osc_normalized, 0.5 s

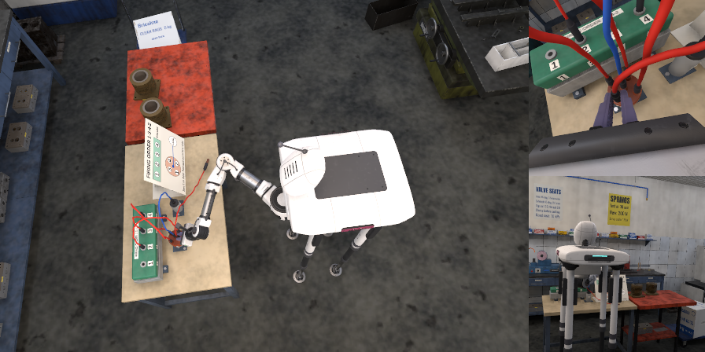R 802 23 166, 65 -18 -74, -25 -97 1, 14. Base. Camera 352 579 2018, -2 -42 -91, -99 12 -3

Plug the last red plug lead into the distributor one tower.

[0.032, -0.004, -0.077, -0.001, -0.001, 0.003, 1.00, 0.000, 0.000, 0.000]
